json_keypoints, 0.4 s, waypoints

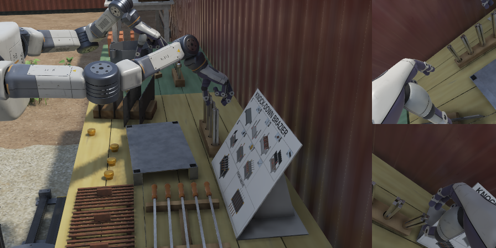R 769 -47 202, 1 0 -100, 100 -1 1, 39, tips 15 19 124, 24 72 125, 6 73 125, -10 40 66, -22 39 60. L 568 239 292, 0 0 -100, -100 0 0, 96, tips 15 12 123, 24 -105 124, 6 -106 125, -10 -40 66, -21 -39 60. Base. Camera 501 -1454 732, 11 91 -39, 99 -12 -2
{"right": {"points": [768.4, -47.5, 322.1, 739.8, -47.2, 201.9, 798.7, -47.8, 202.3], "thumb": [15.1, 19.0, 124.4], "index": [23.8, 72.4, 125.4], "middle": [6.0, 73.5, 125.4], "ring": [-10.1, 40.1, 66.0], "little": [-21.5, 39.1, 59.9]}, "left": {"points": [568.2, 239.1, 411.7, 510.1, 239.0, 291.7, 626.1, 239.1, 291.7], "thumb": [15.1, 12.3, 123.0], "index": [23.9, -105.4, 124.3], "middle": [5.9, -106.2, 125.3], "ring": [-10.2, -39.9, 66.4], "little": [-21.4, -39.0, 60.0]}, "base": [0.0, 0.0, 0.000]}

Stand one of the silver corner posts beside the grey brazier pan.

{"right": {"points": [769.1, -46.7, 293.9, 745.7, -47.2, 173.8, 792.9, -47.6, 173.9], "thumb": [14.6, 21.6, 124.4], "index": [23.3, 72.5, 125.7], "middle": [6.0, 72.0, 125.1], "ring": [-10.1, 40.1, 66.3], "little": [-20.7, 39.1, 59.2]}, "left": {"thumb": [15.1, 12.0, 123.1], "index": [23.1, -105.7, 124.2], "middle": [6.0, -106.2, 125.3], "ring": [-10.3, -40.0, 66.3], "little": [-21.6, -39.1, 59.6]}, "base": [0.0, -0.2, 0.000]}
